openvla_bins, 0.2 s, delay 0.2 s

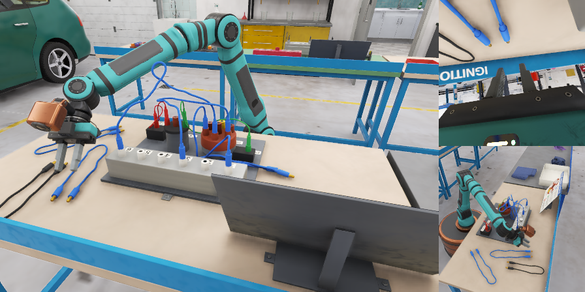R -411 55 705, -1 94 -34, 100 1 -1, 30. Base. Camera 485, 0 -87 -50

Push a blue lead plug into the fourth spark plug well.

128 129 129 128 128 128 69 128 128 128
